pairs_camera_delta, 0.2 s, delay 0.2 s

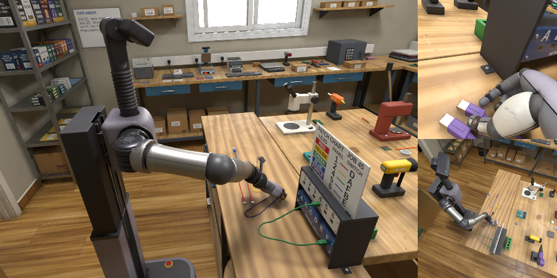R 298 234 1064, 46 52 72, 68 32 -66, 8, tips 13 24 104, 13 54 106, 5 36 62, -8 34 55. Base. Camera 737, -4 -88 -47

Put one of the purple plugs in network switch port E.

position x=-2 y=+4 z=+4 thumb thumb_x=+0 thumb_y=+0 thumb_z=+0 index index_x=+0 index_y=+0 index_z=-1 middle middle_x=+0 middle_y=+0 middle_z=-1 ring ring_x=+0 ring_y=+0 ring_z=+0 | base forward=+0 left=+0 turn_left=+0.0
